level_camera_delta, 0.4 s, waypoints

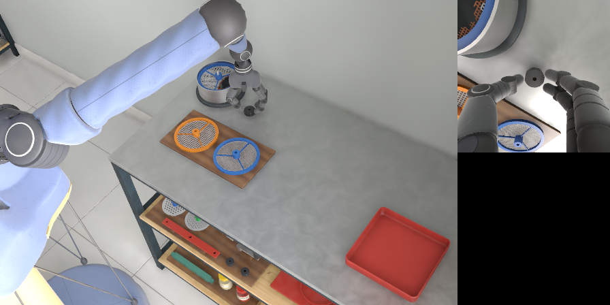R -100 1420 1440, 0 100 0, 100 0 -7, 38, tips 0 -31 176, 15 30 178, -15 30 178. Base. Camera 1458, -9 75 65, 99 12 0

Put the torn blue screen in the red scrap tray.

R495420505500499500509t500495500i500504500m500504500 B500500500
